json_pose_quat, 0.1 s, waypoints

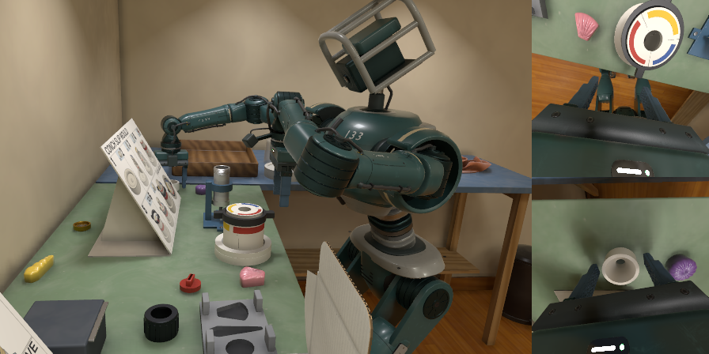R 455 -533 25, 1 1 -100, -100 1 -1, 78. L 287 37 165, 0 -1 -100, -21 -98 1, 74. Base. Camera 670 922 482, -35 -90 -27, -94 35 5
{"right": {"position": [0.455, -0.533, 0.025], "rotation": [0.008, -0.705, 0.709, 0.000], "gripper": 0.078}, "left": {"position": [0.287, 0.037, 0.165], "rotation": [0.006, 0.994, -0.105, 0.002], "gripper": 0.074}, "base": [0.000, 0.000, 0.000]}

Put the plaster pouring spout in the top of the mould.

{"right": {"position": [0.455, -0.533, 0.023], "rotation": [0.003, -0.708, 0.706, -0.001], "gripper": 0.038}, "left": {"position": [0.284, 0.094, 0.169], "rotation": [0.006, 0.995, -0.103, 0.002], "gripper": 0.110}}
